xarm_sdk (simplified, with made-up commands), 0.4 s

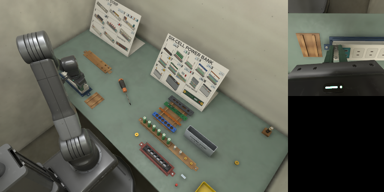R 302 365 876, 0 0 -100, -9 100 0, 13. Base. Camera 31 -435 1944, 39 38 -84, 70 -72 1
arm.set_servo_cartesian([301.7, 364.6, 876.4, -179.9, -0.1, -174.7])
arm.set_gripper_position(100)
base.move(0.0, 0.0, 0.0)

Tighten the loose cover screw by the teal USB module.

arm.set_servo_cartesian([301.1, 364.6, 872.9, -179.9, -0.1, -174.8])
arm.set_gripper_position(0)
base.move(0.0, -0.1, 0.0)
